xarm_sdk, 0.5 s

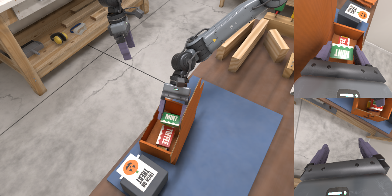R 383 66 1030, 5 31 -95, 82 53 22, 94. L 497 338 916, 73 24 -64, 30 -95 0, 68. Base. Camera 883 565 1596, -48 -41 -78, -60 80 -5
right.set_servo_cartesian([383.4, 65.9, 1030.4, 167.0, -13.3, 125.6])
right.set_gripper_position(850)
left.set_servo_cartesian([497.1, 338.0, 915.7, -179.8, -50.2, 17.6])
left.set_gripper_position(618)
base.move(0.0, 0.0, 0.0)

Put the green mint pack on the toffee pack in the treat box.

right.set_servo_cartesian([383.3, 65.1, 1030.4, 167.0, -13.3, 125.6])
left.set_servo_cartesian([540.0, 344.0, 872.9, -180.1, -50.0, 16.5])
left.set_gripper_position(754)
